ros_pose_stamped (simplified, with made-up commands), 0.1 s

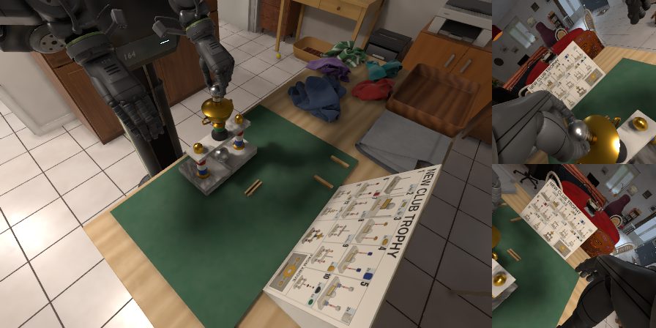R 402 -198 355, -7 -2 -100, 100 4 -7, 81, tips 13 -13 102, 18 92 103, 3 92 104, -11 92 101, -23 89 85. L 403 0 319, -1 1 -100, -100 6 1, 17, tips 13 -19 104, 13 -60 105, 5 -37 57, -8 -34 52, -17 -33 47. Base. Camera 777 -321 657, -39 47 -79, 74 67 3
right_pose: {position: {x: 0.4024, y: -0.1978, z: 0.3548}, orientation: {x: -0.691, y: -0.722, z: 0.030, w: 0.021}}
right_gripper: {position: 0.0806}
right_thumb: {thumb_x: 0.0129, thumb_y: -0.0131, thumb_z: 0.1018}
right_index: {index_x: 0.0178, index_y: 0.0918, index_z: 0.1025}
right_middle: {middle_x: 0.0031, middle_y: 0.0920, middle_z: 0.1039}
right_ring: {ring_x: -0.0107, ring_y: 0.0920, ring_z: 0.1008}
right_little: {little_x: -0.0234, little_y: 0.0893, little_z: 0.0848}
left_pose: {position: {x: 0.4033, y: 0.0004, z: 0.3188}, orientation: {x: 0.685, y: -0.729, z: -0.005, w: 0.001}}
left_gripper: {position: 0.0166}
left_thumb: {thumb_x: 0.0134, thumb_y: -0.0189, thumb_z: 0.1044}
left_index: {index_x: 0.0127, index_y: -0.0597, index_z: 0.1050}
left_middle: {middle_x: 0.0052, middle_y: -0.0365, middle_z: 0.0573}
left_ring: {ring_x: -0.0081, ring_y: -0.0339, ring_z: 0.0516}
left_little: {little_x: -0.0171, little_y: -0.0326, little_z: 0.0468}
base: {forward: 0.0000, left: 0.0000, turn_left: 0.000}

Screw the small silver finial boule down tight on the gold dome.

right_pose: {position: {x: 0.4030, y: -0.1973, z: 0.3545}, orientation: {x: -0.691, y: -0.722, z: 0.031, w: 0.021}}
right_thumb: {thumb_x: 0.0129, thumb_y: -0.0138, thumb_z: 0.1013}
right_index: {index_x: 0.0178, index_y: 0.0919, index_z: 0.1023}
right_middle: {middle_x: 0.0032, middle_y: 0.0922, middle_z: 0.1043}
right_ring: {ring_x: -0.0106, ring_y: 0.0922, ring_z: 0.1007}
right_little: {little_x: -0.0238, little_y: 0.0895, little_z: 0.0842}
left_pose: {position: {x: 0.4022, y: 0.0016, z: 0.3192}, orientation: {x: 0.418, y: -0.908, z: -0.001, w: 0.001}}
left_gripper: {position: 0.0012}
left_thumb: {thumb_x: 0.0134, thumb_y: -0.0299, thumb_z: 0.1024}
left_index: {index_x: 0.0137, index_y: -0.0487, index_z: 0.1030}
left_middle: {middle_x: 0.0052, middle_y: -0.0365, middle_z: 0.0551}
left_ring: {ring_x: -0.0081, ring_y: -0.0339, ring_z: 0.0496}
left_little: {little_x: -0.0173, little_y: -0.0326, little_z: 0.0454}
base: {forward: -0.0001, left: 0.0001, turn_left: 0.000}
